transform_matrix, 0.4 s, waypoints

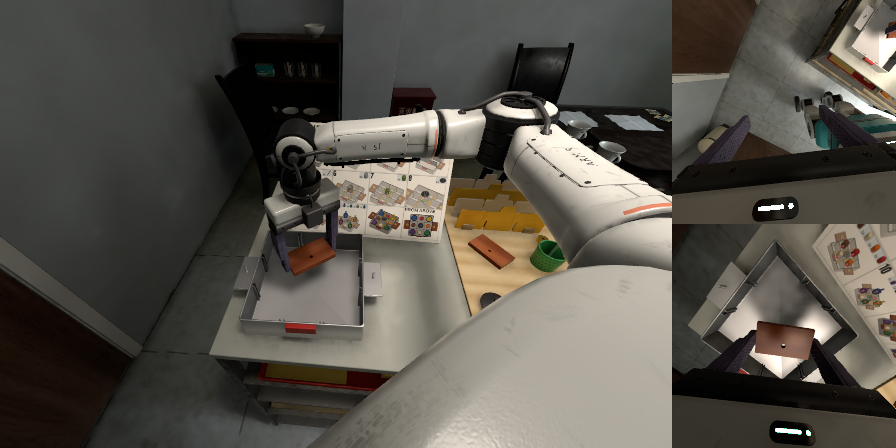R 477 -209 114, 0 0 -100, -4 -100 0, 99. L 301 322 497, 0 0 -100, 0 -100 0, 128. Base. Head -34 45. Camera 137 -46 574, 59 -40 -70, -57 -82 0
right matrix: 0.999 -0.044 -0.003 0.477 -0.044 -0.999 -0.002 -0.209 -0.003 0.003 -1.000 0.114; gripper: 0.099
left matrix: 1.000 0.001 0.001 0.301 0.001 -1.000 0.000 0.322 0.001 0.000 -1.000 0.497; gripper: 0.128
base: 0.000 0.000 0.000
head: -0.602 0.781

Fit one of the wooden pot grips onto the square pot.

right matrix: 0.924 0.382 0.004 0.499 0.383 -0.924 -0.003 -0.179 0.003 0.005 -1.000 0.115; gripper: 0.086
head: -0.600 0.780
